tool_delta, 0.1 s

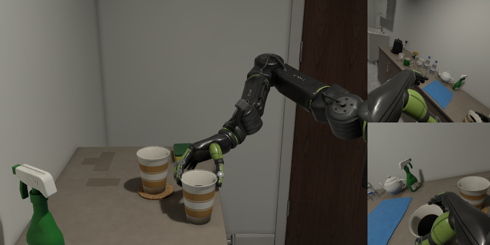R 34 451 891, -15 60 -79, -99 -5 15, 80, tips 15 1 125, 21 96 126, 4 95 126, -12 91 122, -27 92 108. L 423 178 641, -76 52 39, 51 10 85, 96, tips 15 12 123, 21 -106 124, 4 -106 125, -13 -107 122, -28 -104 102. Camera 556, 0 32 95, 100 1 0

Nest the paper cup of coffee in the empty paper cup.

R500501500500500500483t500514501i500491501m500496500r500499500l500501500 L500500500500500500500
